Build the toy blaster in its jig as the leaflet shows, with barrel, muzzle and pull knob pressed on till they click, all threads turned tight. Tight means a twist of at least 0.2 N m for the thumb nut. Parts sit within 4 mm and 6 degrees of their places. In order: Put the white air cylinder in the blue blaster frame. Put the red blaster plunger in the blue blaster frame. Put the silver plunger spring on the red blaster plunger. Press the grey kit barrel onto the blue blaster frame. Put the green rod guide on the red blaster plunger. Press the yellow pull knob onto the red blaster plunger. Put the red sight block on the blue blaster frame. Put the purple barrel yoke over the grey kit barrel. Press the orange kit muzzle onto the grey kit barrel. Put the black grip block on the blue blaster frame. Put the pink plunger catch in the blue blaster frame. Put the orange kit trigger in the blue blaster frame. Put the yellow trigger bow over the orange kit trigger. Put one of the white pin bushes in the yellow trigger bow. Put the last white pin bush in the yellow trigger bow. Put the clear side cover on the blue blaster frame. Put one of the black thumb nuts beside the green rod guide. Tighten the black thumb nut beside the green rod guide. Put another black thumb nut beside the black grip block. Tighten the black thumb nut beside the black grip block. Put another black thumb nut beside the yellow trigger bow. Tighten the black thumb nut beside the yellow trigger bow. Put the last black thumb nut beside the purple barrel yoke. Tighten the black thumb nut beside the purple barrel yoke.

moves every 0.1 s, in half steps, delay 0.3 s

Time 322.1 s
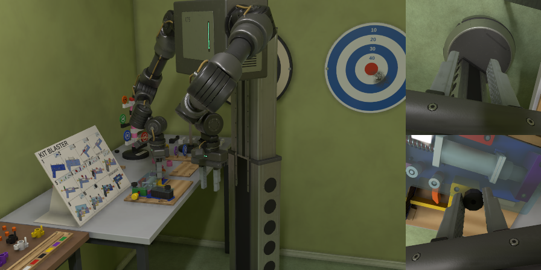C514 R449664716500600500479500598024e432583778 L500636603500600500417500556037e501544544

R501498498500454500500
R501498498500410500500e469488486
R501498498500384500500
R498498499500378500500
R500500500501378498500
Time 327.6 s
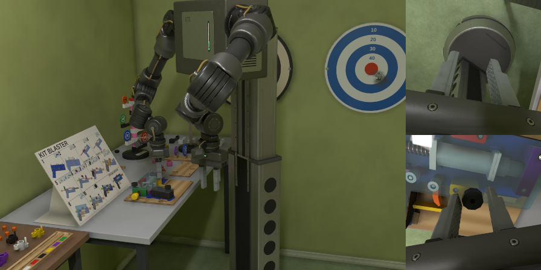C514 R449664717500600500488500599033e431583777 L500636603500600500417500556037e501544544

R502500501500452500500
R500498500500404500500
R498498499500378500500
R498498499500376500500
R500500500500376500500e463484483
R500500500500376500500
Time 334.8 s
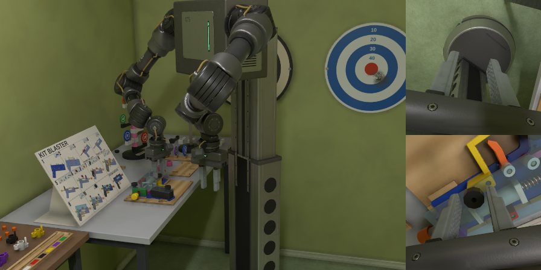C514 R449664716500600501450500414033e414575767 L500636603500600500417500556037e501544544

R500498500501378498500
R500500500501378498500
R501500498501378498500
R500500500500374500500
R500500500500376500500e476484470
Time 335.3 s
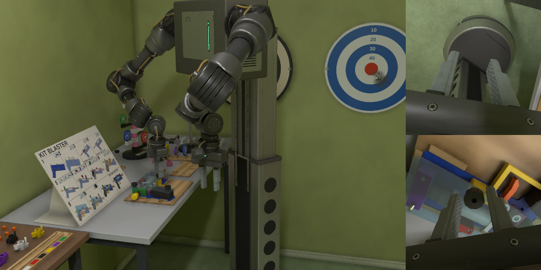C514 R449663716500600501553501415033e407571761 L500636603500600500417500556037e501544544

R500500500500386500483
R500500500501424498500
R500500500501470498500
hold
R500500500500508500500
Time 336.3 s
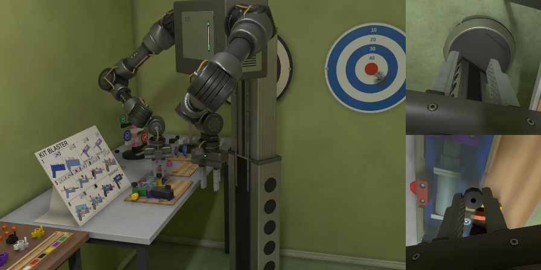C514 R449664716500600501600500498023e403569756 L500636603500600500417500556037e501544544

R500500500499624502500
R500500500499624502500
R500500500499624502500e521514521
R500500500499624502500
R500500500500622500500
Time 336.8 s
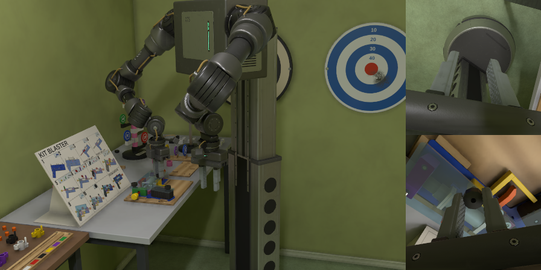C514 R449664716500600500545500411023e409572764 L500636603500600500417500556037e501544544

R500500500500622500500
R500500500502624501500
R502500501502624501500
R502500501500624500500e525510514
R502500501500624500500
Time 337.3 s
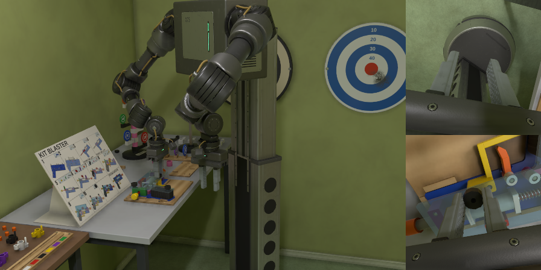C514 R449664716500600500442500419023e415576769 L500636603500600500417500556037e501544544

R500500500502624501500
R500500500502624501500
R500500500499624502500
R500500500499624502500e528512513
R500500500501624502500
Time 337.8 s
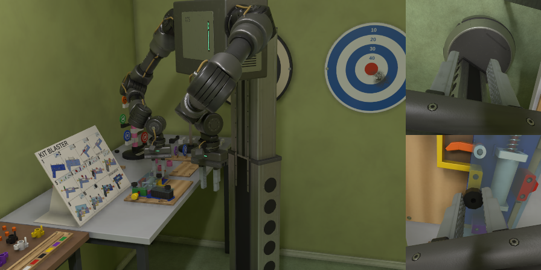C514 R449664716500600500401500514023e422579773 L500636603500600500417500556037e501544544

R500500500502622501500
R501500502500614500510
R501500502500576500500
R502500501502532501500
hold
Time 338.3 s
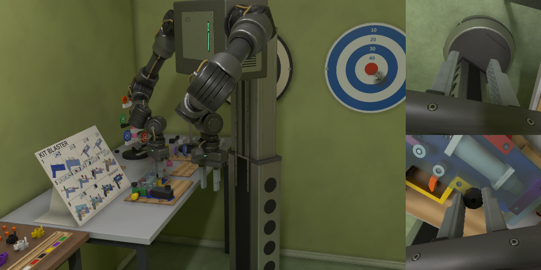C514 R449664716500600500466500594023e430582777 L500636603500600500417500556037e501544544

hold
hold
hold
hold
R500500500500452500500
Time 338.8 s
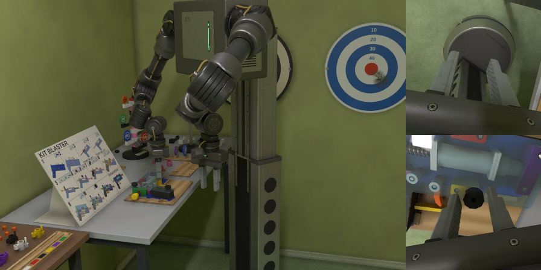C514 R449664716500600501490499599033e431583776 L500636603500600500417500556037e501544544

R500500500500404500500e470484495
R498500499500380500500
R500500500500376500500
R499500502500376500500
R499498502500378500500
R500498500500378500500e466484488
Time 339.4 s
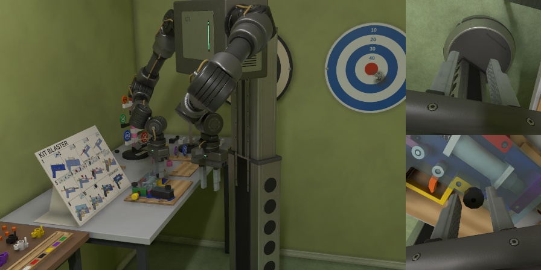C514 R449664716499600501432499573033e425580774 L500636603500600500417500556037e501544544

R500500500500376500500
R500500500500376500500
R500500500500376500500
R500500500500376500500
R500500500500376500500e469486478
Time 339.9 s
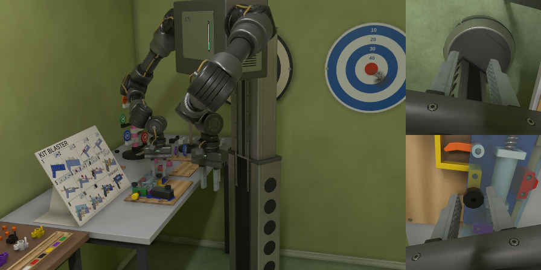C514 R449664716499600500403499474033e418577771 L500636603500600500417500556037e501544544

R500500500500376500500
R500500500500376500500
R500500500502378501500
R501500498500378500500
R500500500500376500500e471482470
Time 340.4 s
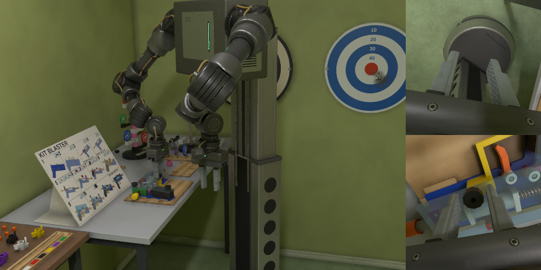C514 R449664716500600499479499402033e411573767 L500636603500600500417500556037e501544544

R499500502500378500500
R500498500500376500500
R502500501500378500500
R500500500499376502500
R500500500499386502483
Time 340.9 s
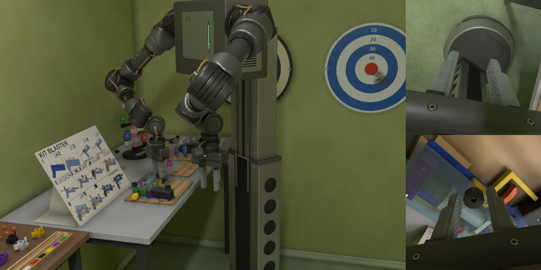C514 R449664716500600499577500436033e405569760 L500636603500600500417500556037e501544544

R501498498500426500500
Re491494483
hold
hold
R500500500500500500500
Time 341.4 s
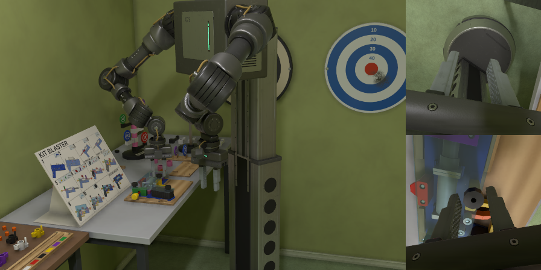C514 R449664716500600499598500518023e401567754 L500636603500600500417500556037e501544544

R500500500500508500500
R500500500500548500490
R500500500500592500500
R500500500500618500500
R499500502500624500500
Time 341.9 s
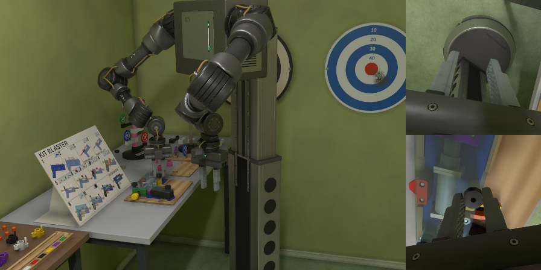C514 R449664716500600500600500506023e401567755 L500636603500600500417500556037e501544544

R500500500501624498500e521512527
R500500500501622498500
R500500500500624500500
R500500500500622500500
R500500500498622499500e522510523
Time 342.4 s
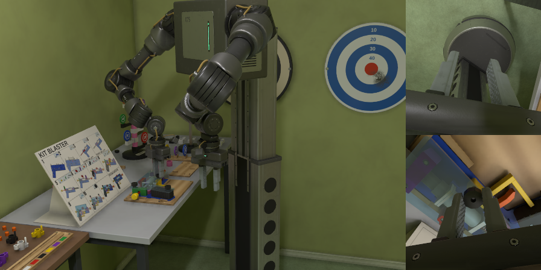C514 R449664716500600500562500422023e406570761 L500636603500600500417500556037e501544544

R500500500498622499500
R500500500498624499500
R500500500498624499500
R500500500498626499500
R501500498500626500500
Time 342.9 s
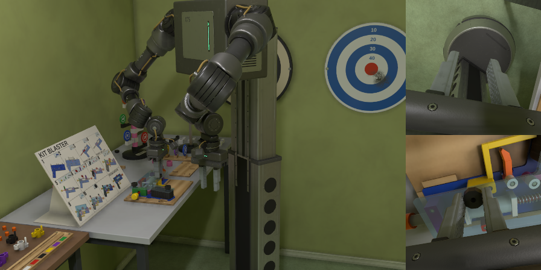C514 R449664716500600500460500408023e412574767 L500636603500600500417500556037e501544544

R501500498500622500500e524512516
R501500498500624500500
R500500500500624500500
R502500501500622500500e526512516
R502500501500622500500
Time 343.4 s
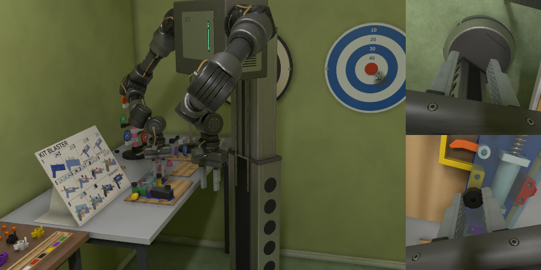C514 R449664716500600500400500494023e419578772 L500636603500600500417500556037e501544544

R502500501500622500500
R501500498500624500500
R501500498500616500510
R500500500500576500500e517506507
R500500500500532500500
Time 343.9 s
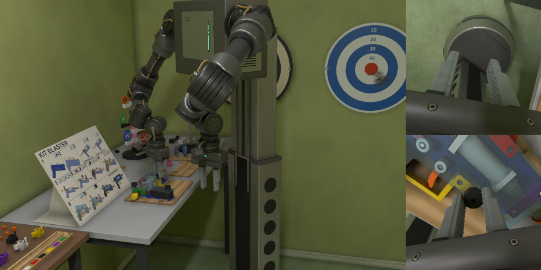C514 R449664716500600500458500591023e429582776 L500636603500600500417500556037e501544544

R500500500500506500500
hold
hold
R500500500
hold
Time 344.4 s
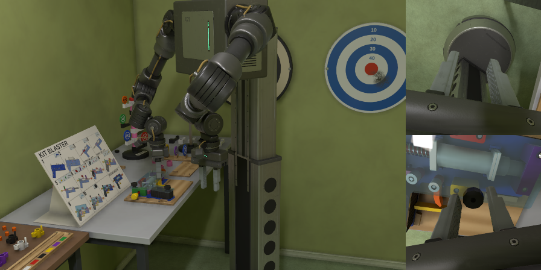C514 R449664716500600500491500600033e431582777 L500636603500600500417500556037e501544544

hold
R500500500500450500500
R500500500500402500500
R500500500500378500500
R500500500500374500500e464486487
R500500500500374500500
R500500500500372500500
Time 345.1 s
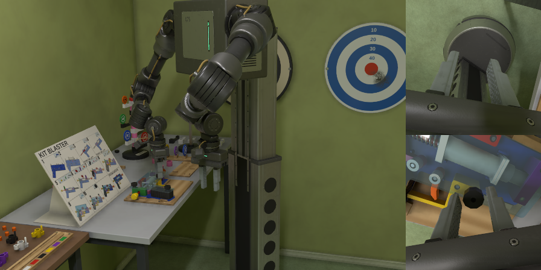C514 R449664716500600500449500586033e427581776 L500636603500600500417500556037e501544544

R500500500500374500500
R500500500500374500500e468484482
R500500500500372500500
R500500500500374500500
R500500500500374500500
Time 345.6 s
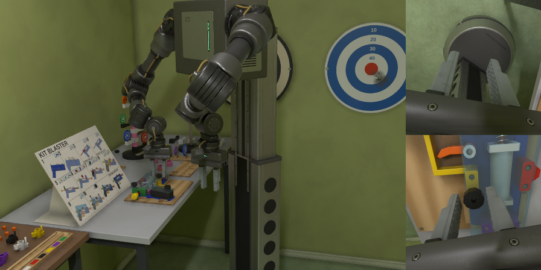C514 R449664716500600500400500504033e421578773 L500636603500600500417500556037e501544544

R500498500500374500500e469486478
R500498500500374500500
R500500500500372500500
R500500500500376500500
R500500500500376500500e473484473
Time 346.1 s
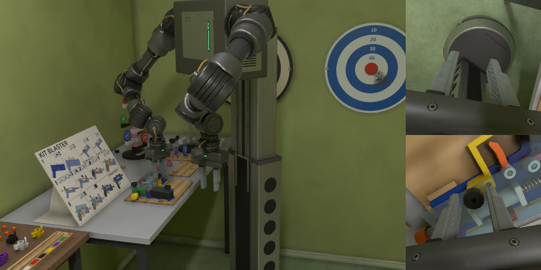C514 R449664716500600500463500407033e412574767 L500636603500600500417500556037e501544544

R500500500500376500500
R500500500500382500483
R500500500500424500500
R500500500500468500500
hold
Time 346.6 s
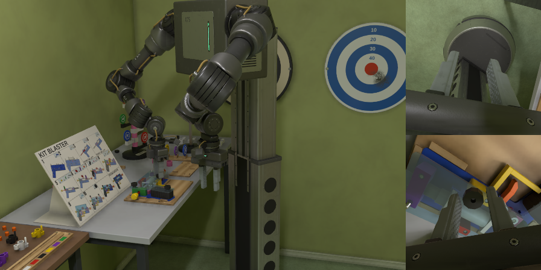C514 R449664716500600500566500425033e406570760 L500636603500600500417500556037e501544544

hold
hold
R500500500500508500500
R502500501500544500490
R502500501500586500500e514508517
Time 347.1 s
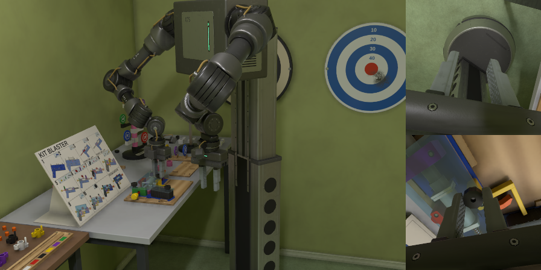C514 R449664716500600500582500443023e405570760 L500636603500600500417500556037e501544544

R500500500500608500500
R500500500500614500500
R500500500500614500500
R500500500500614500500
R500500500500614500500e521512521
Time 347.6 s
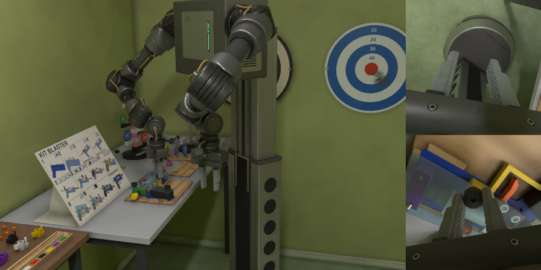C514 R449664716500600500536500407023e408571762 L500636603500600500417500556037e501544544

R500500500500616500500
R500500500500614500500
R500500500498614499500
R500500500498614499500e524510518
R501500498500614500500
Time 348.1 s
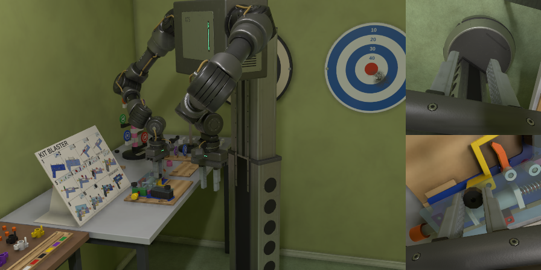C514 R449664716500600500433500426023e415576769 L500636603500600500417500556037e501544544

R501500498500614500500
R500500500500608500500
R500500500500572500500
R500500500500532500500
hold
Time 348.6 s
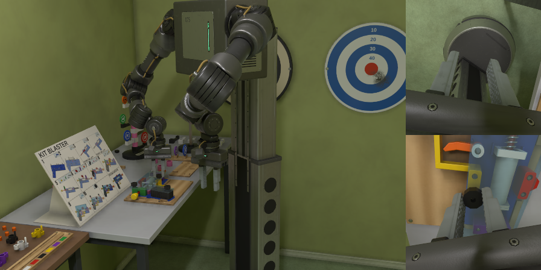C514 R449664716500600500401500515023e422579773 L500636603500600500417500556037e501544544

hold
R500500500500504500510
hold
hold
hold
R500498500
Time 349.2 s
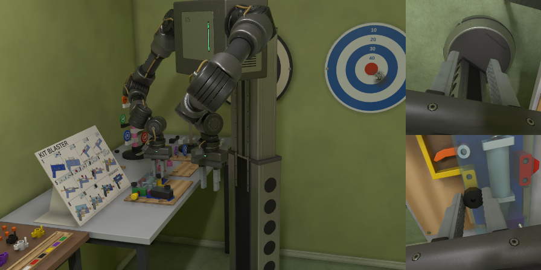C514 R449664716500600500404500527023e423579774 L500636603500600500417500556037e501544544

R500488500
R500472500
R501450498e470490476
R501434498e448480457
R498440499500500500500e442476451
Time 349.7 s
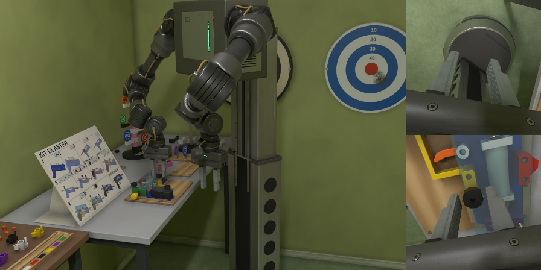C514 R449663716500600500404500528033e422579773 L500636603500600500417500556037e501544544

R499458502e451478456
R499480502e471488472
R499492502e490494486
hold
hold
